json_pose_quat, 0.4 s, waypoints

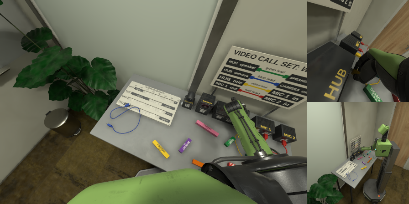R 320 -555 38, -1 -11 -99, -57 -82 10, 11, tips 15 33 124, 24 59 125, 7 59 125, -10 43 55. Base. Head -9 57. Camera 119 -11 760, 53 -8 -84, -15 -99 0
{"arm": {"position": [0.320, -0.555, 0.038], "rotation": [0.055, 0.953, -0.297, 0.014], "gripper": 0.011, "thumb": [0.015, 0.033, 0.124], "index": [0.024, 0.059, 0.125], "middle": [0.007, 0.059, 0.125], "ring": [-0.010, 0.043, 0.055]}, "base": [0.000, 0.000, 0.000], "head": [-0.150, 1.000]}

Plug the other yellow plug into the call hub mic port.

{"arm": {"position": [0.322, -0.558, 0.036], "gripper": 0.000, "thumb": [0.018, 0.057, 0.115], "index": [0.021, 0.046, 0.121], "middle": [0.006, 0.047, 0.119]}, "head": [-0.148, 1.000]}
